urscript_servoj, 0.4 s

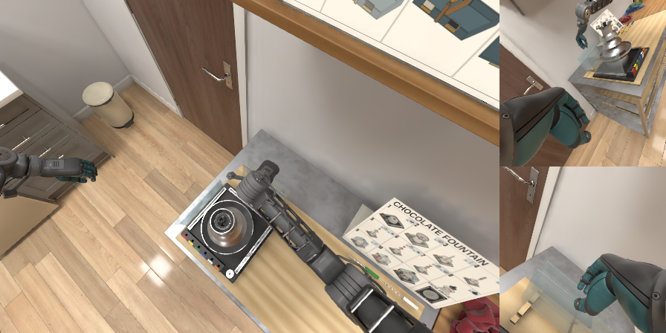R joints 11 3 -43 89 -27 -86 77, 483 -56 212, 1 -1 -100, 83 -56 2, 17, tips 15 31 124, 21 63 125, 4 63 125, -12 63 122. L joints 29 60 -33 47 108 -78 -104, 458 582 261, -1 0 -100, -35 94 1, 14, tips 15 -32 124, 21 -61 125, 4 -61 125, -13 -61 122. Torso joints 645. Base. Head 0 68. Camera 217 0 984, 37 0 -93, 0 -100 0
servoj([0.1936, 0.0578, -0.7538, 1.5599, -0.4694, -1.5074, 1.3394]) # right
rq_move(210) # right
set_thumb([0.015, 0.031, 0.124]) # right
set_index([0.021, 0.063, 0.125]) # right
set_middle([0.004, 0.063, 0.125]) # right
set_ring([-0.012, 0.063, 0.122]) # right
servoj([0.5008, 1.0455, -0.5771, 0.8159, 1.8887, -1.3677, -1.8157]) # left
rq_move(218) # left
set_thumb([0.015, -0.032, 0.124]) # left
set_index([0.021, -0.061, 0.125]) # left
set_middle([0.004, -0.061, 0.125]) # left
set_ring([-0.013, -0.061, 0.122]) # left
set_torso([0.645])
set_base([0.000, 0.000, 0.0000])
set_head([-0.0019, 1.1901])

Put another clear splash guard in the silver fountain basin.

servoj([0.2019, 0.0648, -0.7606, 1.5486, -0.4525, -1.4998, 1.3438]) # right
set_middle([0.004, 0.062, 0.125]) # right
set_ring([-0.012, 0.064, 0.122]) # right
servoj([0.5006, 1.0456, -0.5771, 0.8173, 1.8886, -1.3668, -1.8157]) # left
rq_move(217) # left
set_head([-0.0047, 1.1903])
